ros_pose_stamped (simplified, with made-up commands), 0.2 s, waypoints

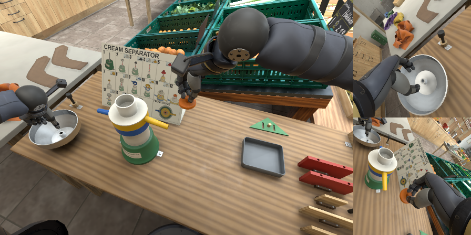R 463 31 1093, -1 0 -100, 75 66 -1, 6, tips 15 34 124, 24 56 125, 6 53 125, -10 43 56, -22 42 51. L 449 567 881, 0 0 -100, -30 -95 0, 46, tips 15 -16 124, 23 -77 126, 6 -77 125, -9 -40 66, -21 -39 59. Base. Head 9 50. Camera 126 12 1404, 63 10 -77, 15 -99 0
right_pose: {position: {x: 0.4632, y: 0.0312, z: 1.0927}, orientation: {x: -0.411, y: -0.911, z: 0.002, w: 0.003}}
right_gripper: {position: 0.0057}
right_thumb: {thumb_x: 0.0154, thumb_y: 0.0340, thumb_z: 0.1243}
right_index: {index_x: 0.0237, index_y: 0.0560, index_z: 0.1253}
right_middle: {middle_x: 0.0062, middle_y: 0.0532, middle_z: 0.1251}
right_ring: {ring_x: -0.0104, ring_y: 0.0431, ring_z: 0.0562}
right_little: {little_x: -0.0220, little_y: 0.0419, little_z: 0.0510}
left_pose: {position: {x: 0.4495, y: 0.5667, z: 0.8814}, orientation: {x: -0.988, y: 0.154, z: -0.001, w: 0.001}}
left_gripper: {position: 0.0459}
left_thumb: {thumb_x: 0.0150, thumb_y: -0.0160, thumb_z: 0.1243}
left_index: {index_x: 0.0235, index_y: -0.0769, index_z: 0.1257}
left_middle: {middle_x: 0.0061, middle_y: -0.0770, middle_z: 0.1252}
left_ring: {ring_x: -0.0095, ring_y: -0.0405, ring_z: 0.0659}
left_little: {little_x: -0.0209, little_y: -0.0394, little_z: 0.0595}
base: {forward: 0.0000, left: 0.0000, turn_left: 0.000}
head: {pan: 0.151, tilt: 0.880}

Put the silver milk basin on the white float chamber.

right_pose: {position: {x: 0.4601, y: 0.0866, z: 1.1036}, orientation: {x: -0.408, y: -0.913, z: -0.001, w: 0.003}}
right_gripper: {position: 0.0000}
right_thumb: {thumb_x: 0.0165, thumb_y: 0.0413, thumb_z: 0.1223}
right_index: {index_x: 0.0229, index_y: 0.0502, index_z: 0.1235}
right_middle: {middle_x: 0.0057, middle_y: 0.0503, middle_z: 0.1230}
right_ring: {ring_x: -0.0108, ring_y: 0.0427, ring_z: 0.0558}
right_little: {little_x: -0.0216, little_y: 0.0418, little_z: 0.0509}
left_pose: {position: {x: 0.4493, y: 0.5667, z: 0.8812}, orientation: {x: -0.988, y: 0.155, z: -0.001, w: 0.000}}
left_gripper: {position: 0.0458}
left_thumb: {thumb_x: 0.0149, thumb_y: -0.0164, thumb_z: 0.1245}
left_index: {index_x: 0.0235, index_y: -0.0765, index_z: 0.1257}
left_middle: {middle_x: 0.0061, middle_y: -0.0764, middle_z: 0.1252}
left_ring: {ring_x: -0.0095, ring_y: -0.0404, ring_z: 0.0659}
left_little: {little_x: -0.0211, little_y: -0.0391, little_z: 0.0594}
base: {forward: 0.0003, left: 0.0000, turn_left: 0.001}
head: {pan: 0.153, tilt: 0.880}
